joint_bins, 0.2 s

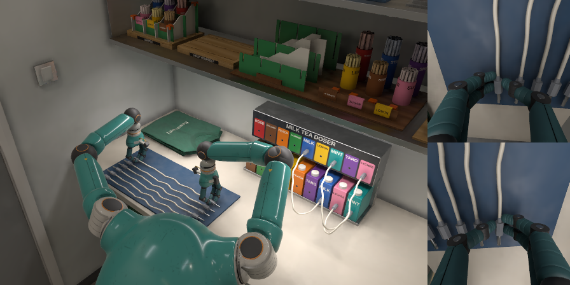R joints 138 34 -99 91 113 -76 100, 468 37 24, -1 -7 -100, 94 -35 1, 8, tips 0 -12 144, 12 12 145, -12 14 146. L joints 103 77 -68 64 91 -91 -8, 618 451 26, 5 5 -100, -94 34 -3, 8, tips 0 13 143, 12 -12 145, -12 -14 146. Torso joints 367. Base. Camera -610 -363 1060, 79 28 -55, 33 -94 0

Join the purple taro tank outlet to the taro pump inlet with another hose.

134 132 129 132 131 127 124 0 128 128 128 128 128 128 128 128 128 136 132 134 124 134 119 111 0 128 128 128 128 128 128 128 128 128 129 128 128 128
